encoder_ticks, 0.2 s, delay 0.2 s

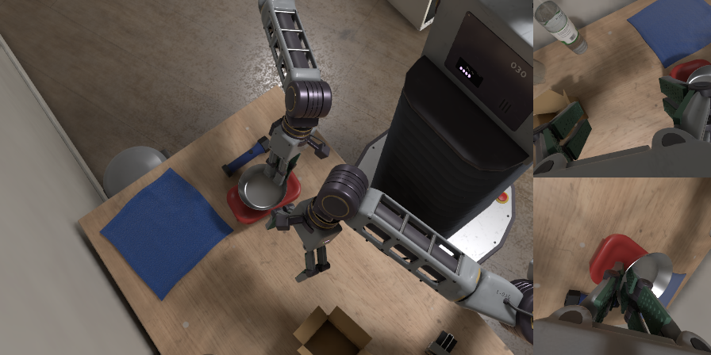R joints 62 54 -64 126 -123 87 -34, 534 -162 104, 43 6 -90, 89 16 43, 9. L joints 73 25 -67 101 -128 94 58, 628 12 162, 47 -6 -88, -13 -99 0, 112. Torso joints 343. Camera 755 225 1234, -16 -32 -93, -80 59 -7
2757,2668,1315,3485,644,3040,1657,9,2875,2333,1290,3203,587,3118,2713,112,343

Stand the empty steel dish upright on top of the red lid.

2748,2667,1305,3484,629,3034,1658,0,2875,2333,1290,3203,587,3118,2714,112,343
